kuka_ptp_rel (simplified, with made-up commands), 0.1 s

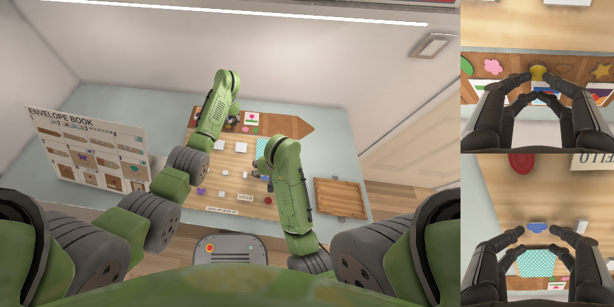R joints -14 -37 53 106 119 143 53, 384 -141 40, 20 -2 -98, 13 99 0, 39, tips 18 -28 147, 18 28 147, -18 28 147, -18 -28 147. L joints -20 31 27 46 140 114 65, 653 5 36, 20 -2 -98, 12 99 0, 16, tips 18 15 146, 18 -17 146, -18 -6 145, -18 7 145. Torso joints 678. Base. Head 0 60. Camera 99 -1 688, 50 0 -87, 0 -100 0

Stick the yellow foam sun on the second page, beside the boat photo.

L: PTP_REL {A1 -0.07, A2 -0.22, A3 -0.16, A4 0.17, A5 0.15, A6 -0.31, A7 0.24}
L: GRIP(0.7)
